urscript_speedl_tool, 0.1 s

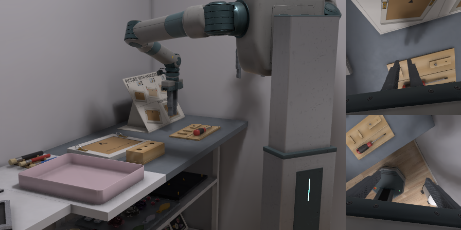R 380 284 2237, 0 100 0, 91 0 40, 128. L -1 476 2248, 0 100 -1, 55 0 84, 22. Base. Camera 580, 0 21 98, 100 0 0

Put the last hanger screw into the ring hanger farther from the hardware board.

speedl(in_tool([0.000, 0.000, 0.000, 0.00, 0.00, 0.00]), a=5) # right
rq_move(0) # right
speedl(in_tool([-0.098, 0.221, 0.032, 0.00, 0.00, 0.00]), a=5) # left
rq_move(210) # left
set_base([0.000, 0.000, 0.00])
